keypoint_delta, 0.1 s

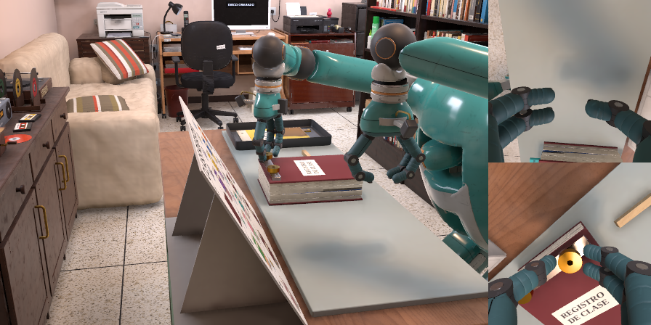R 53 392 1147, 0 100 1, 46 -1 89, 29, tips 0 -24 146, 12 23 147, -12 23 146. L 241 341 841, 1 100 -1, -98 1 -18, 30, tips 0 24 129, 12 -23 131, -12 -23 130. Base. Camera 488, 0 34 94, 100 0 0

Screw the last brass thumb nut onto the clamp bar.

R499499500502500505497500495t500504500i500495500m500496500 L500500500t500500500i500499500m500501500
